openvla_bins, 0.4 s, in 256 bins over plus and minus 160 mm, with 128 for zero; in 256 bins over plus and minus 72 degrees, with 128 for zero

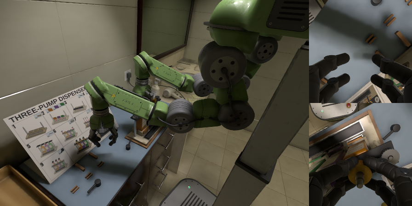R -71 33 824, -8 85 52, -80 26 -55, 6, tips 20 -10 143, 18 12 145, -18 12 145, -18 -14 145. L -219 166 687, -8 85 53, -97 6 -24, 33, tips 18 25 147, 18 -25 146, -18 -25 147, -18 25 146. Base. Camera 650, 8 -85 -52

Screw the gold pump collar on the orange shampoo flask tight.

128 128 128 126 157 146 0 128 129 127 128 128 128 128 128 128 128 129 127 128 128 128 128 128 128 68 128 128 128 128 128 128 128 128 128 128 128 128 128 128 128
